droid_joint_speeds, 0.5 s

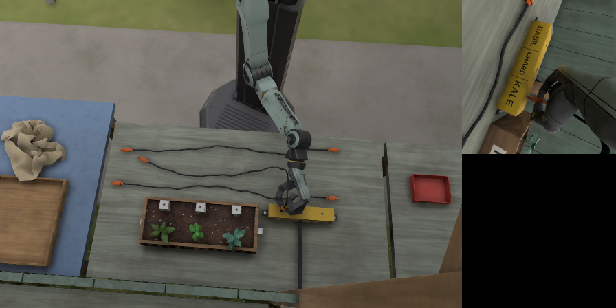R joints -51 9 96 -36 -48 -38, 582 396 89, 85 -28 -45, 29 96 -6, 1, tips 23 41 128, 25 69 131, 8 54 76, -14 52 68. Torso joints 663. Base. Camera 925 370 1457, -31 -16 -94, -46 89 0

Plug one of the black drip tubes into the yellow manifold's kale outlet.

[0.00, 0.00, 0.02, 0.01, -0.02, -0.01, 1.00, -0.003, -0.016, 0.009, -0.003, 0.015, 0.009, 0.000, 0.000, -0.002, 0.000, 0.000, -0.002, 0.000, 0.000, 0.000, 0.000]
